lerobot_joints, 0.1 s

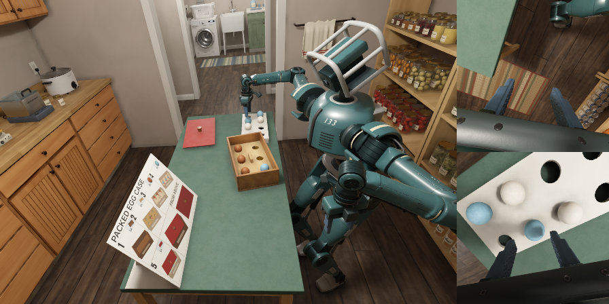R joints 84 115 -82 106 -88 92 -153, 230 -585 106, 0 -1 -100, 58 81 -1, 56. L joints 120 93 -98 129 -77 108 -61, 290 380 179, 0 0 -100, -99 15 0, 60. Torso joints 374. Base. Camera 685 765 839, -17 -79 -58, -95 29 -10
{"right_j1.pos": 84.3, "right_j2.pos": 115.1, "right_j3.pos": -82.2, "right_j4.pos": 106.2, "right_j5.pos": -87.5, "right_j6.pos": 92.0, "right_j7.pos": -153.0, "right_grip.pos": 51, "left_j1.pos": 120.4, "left_j2.pos": 93.0, "left_j3.pos": -97.9, "left_j4.pos": 128.6, "left_j5.pos": -76.6, "left_j6.pos": 108.3, "left_j7.pos": -60.9, "left_grip.pos": 54, "t1.pos": 374.1, "forward.pos": 0.0, "left.pos": 0.0, "turn_left.pos": 0.0}

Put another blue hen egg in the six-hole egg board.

{"right_j1.pos": 83.5, "right_j2.pos": 114.9, "right_j3.pos": -84.8, "right_j4.pos": 106.2, "right_j5.pos": -88.1, "right_j6.pos": 88.7, "right_j7.pos": -153.4, "right_grip.pos": 51, "left_j1.pos": 120.4, "left_j2.pos": 93.0, "left_j3.pos": -97.9, "left_j4.pos": 128.6, "left_j5.pos": -76.6, "left_j6.pos": 108.3, "left_j7.pos": -60.9, "left_grip.pos": 54, "t1.pos": 374.1, "forward.pos": -0.1, "left.pos": -0.2, "turn_left.pos": 0.0}
